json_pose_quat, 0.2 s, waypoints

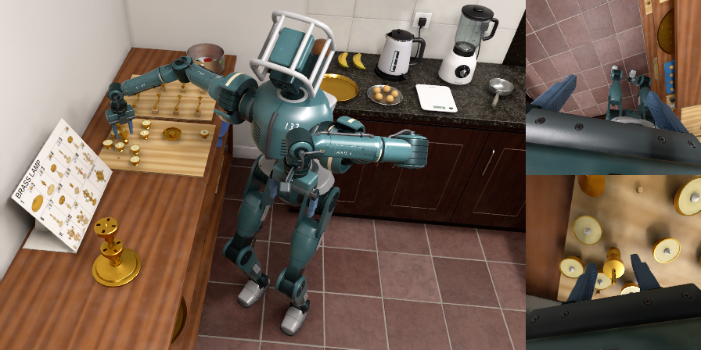R 146 -744 65, 0 0 -100, -90 44 0, 54. L 382 228 443, 0 0 -100, 0 -100 0, 110. Base. Camera 1208 657 1407, -62 -39 -68, -57 82 4
{"right": {"position": [0.146, -0.744, 0.065], "rotation": [0.002, 0.529, -0.849, -0.001], "gripper": 0.054}, "left": {"position": [0.382, 0.228, 0.443], "rotation": [0.001, 1.000, 0.000, 0.000], "gripper": 0.110}, "base": [0.000, 0.000, 0.000]}

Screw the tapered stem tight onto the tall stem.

{"right": {"position": [0.147, -0.743, 0.054], "rotation": [0.001, 0.529, -0.849, -0.001], "gripper": 0.015}}
